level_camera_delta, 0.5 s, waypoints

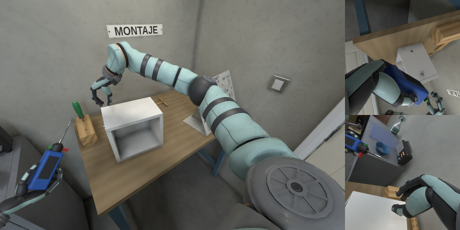R -258 297 452, 1 100 -1, -100 1 4, 18, tips 13 25 105, 20 55 105, 5 55 105. L -370 396 226, 22 -49 84, -55 -78 -31, 37, tips 15 -13 104, 18 -62 105, 2 -61 105. Base. Head -38 35. Camera 581, 2 61 79, 100 -4 0

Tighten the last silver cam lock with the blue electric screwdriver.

R501512500501500500499t500500500i500500500m500500500 L465502546523511558485t500482497i500515496m501509497 B500500500
